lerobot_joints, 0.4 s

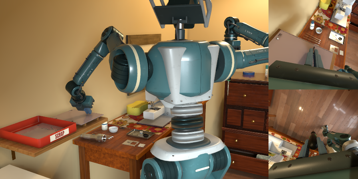R joints 79 111 -45 124 -66 115 -57, 212 -450 1205, 0 0 -100, -97 24 0, 25. L joints 114 -14 146 108 -64 -67 -143, 507 243 965, 49 -46 -74, -68 -73 0, 6. Torso joints 470. Base. Camera -865 632 1382, 88 -43 -21, -44 -90 -2
{"right_j1.pos": 78.6, "right_j2.pos": 111.4, "right_j3.pos": -45.2, "right_j4.pos": 124.0, "right_j5.pos": -65.8, "right_j6.pos": 115.4, "right_j7.pos": -56.6, "right_grip.pos": 23, "left_j1.pos": 113.8, "left_j2.pos": -14.4, "left_j3.pos": 146.1, "left_j4.pos": 107.8, "left_j5.pos": -64.1, "left_j6.pos": -66.6, "left_j7.pos": -143.3, "left_grip.pos": 5, "t1.pos": 469.6, "forward.pos": 0.0, "left.pos": 0.0, "turn_left.pos": 0.0}

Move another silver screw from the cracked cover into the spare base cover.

{"right_j1.pos": 78.5, "right_j2.pos": 111.2, "right_j3.pos": -45.0, "right_j4.pos": 123.9, "right_j5.pos": -65.7, "right_j6.pos": 115.5, "right_j7.pos": -56.5, "right_grip.pos": 0, "left_j1.pos": 113.5, "left_j2.pos": -14.5, "left_j3.pos": 146.2, "left_j4.pos": 107.3, "left_j5.pos": -64.0, "left_j6.pos": -66.3, "left_j7.pos": -143.0, "left_grip.pos": 0, "t1.pos": 469.5, "forward.pos": 0.1, "left.pos": -0.1, "turn_left.pos": 0.0}
